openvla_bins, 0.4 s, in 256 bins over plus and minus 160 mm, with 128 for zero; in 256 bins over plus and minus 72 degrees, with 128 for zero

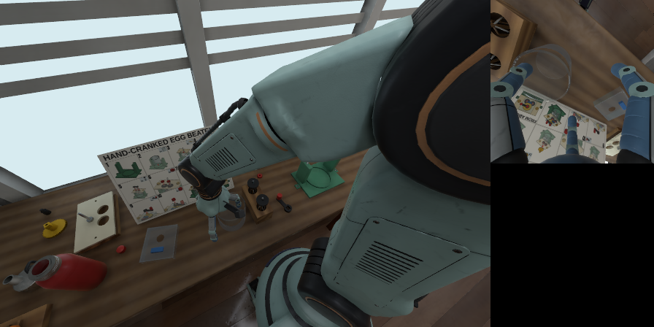R -89 167 536, 0 64 76, -88 36 -30, 130, tips 0 -73 147, 63 36 147, -63 36 147. Base. Head -25 50. Camera 666, 0 -64 -76

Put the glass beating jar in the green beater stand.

146 110 143 128 159 165 233 128 128 128 128 128 128 128 128 128 128 128 128 128 128
